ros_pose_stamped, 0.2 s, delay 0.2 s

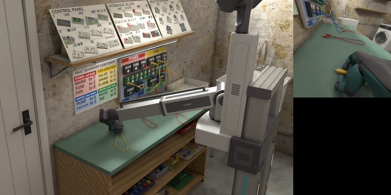R 751 77 2, 42 -26 -87, -55 -83 -2, 7, tips 17 29 104, 18 66 105, 6 37 87, -9 32 79, -18 32 70. Base. Camera -442 1657 1027, 48 -80 -37, -85 -52 2
pose: {position: {x: 0.7512, y: 0.0772, z: 0.0022}, orientation: {x: 0.925, y: -0.281, z: 0.248, w: 0.063}}
gripper: {position: 0.0069}
thumb: {thumb_x: 0.0173, thumb_y: 0.0294, thumb_z: 0.1038}
index: {index_x: 0.0177, index_y: 0.0658, index_z: 0.1051}
middle: {middle_x: 0.0061, middle_y: 0.0368, middle_z: 0.0875}
ring: {ring_x: -0.0087, ring_y: 0.0317, ring_z: 0.0787}
little: {little_x: -0.0185, little_y: 0.0320, little_z: 0.0702}
base: {forward: 0.0000, left: 0.0000, turn_left: 0.000}

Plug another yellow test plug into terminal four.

pose: {position: {x: 0.7511, y: 0.0788, z: -0.0095}, orientation: {x: 0.923, y: -0.283, z: 0.253, w: 0.061}}
gripper: {position: 0.0000}
thumb: {thumb_x: 0.0173, thumb_y: 0.0344, thumb_z: 0.1038}
index: {index_x: 0.0188, index_y: 0.0579, index_z: 0.1038}
middle: {middle_x: 0.0061, middle_y: 0.0368, middle_z: 0.0865}
ring: {ring_x: -0.0084, ring_y: 0.0312, ring_z: 0.0780}
little: {little_x: -0.0180, little_y: 0.0322, little_z: 0.0700}
